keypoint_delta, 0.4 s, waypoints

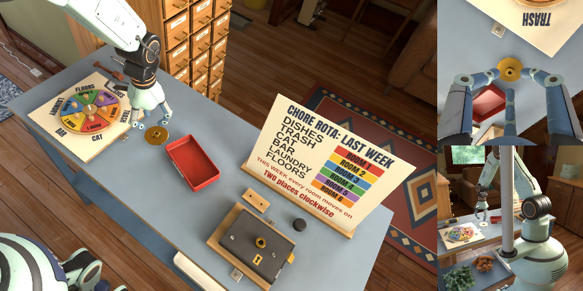R -143 654 520, -1 100 -1, 59 2 80, 42, tips 0 -29 146, 25 15 146, -25 15 147. Base. Camera 724, 7 83 56, 100 -8 0

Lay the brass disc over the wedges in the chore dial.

R511514496504501494504500506t500500500i500500500m500500500
